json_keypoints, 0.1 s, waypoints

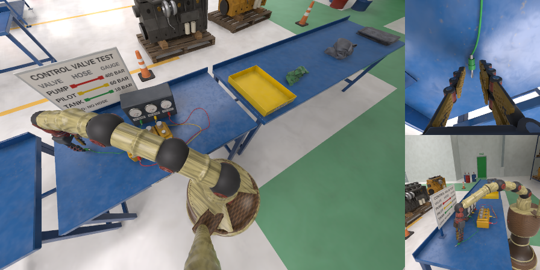R 814 384 61, 14 13 -98, -69 72 0, 30. Base. Camera 26 147 823, 33 -37 -87, -74 -67 1
{"arm": {"points": [797.2, 368.4, 179.0, 830.9, 365.6, 61.2, 796.3, 401.6, 61.0]}, "base": [0.0, 0.0, 0.000]}

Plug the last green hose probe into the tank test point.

{"arm": {"points": [792.6, 361.7, 148.3, 825.4, 358.6, 30.3, 790.3, 394.1, 30.2]}, "base": [0.3, 0.7, 0.000]}
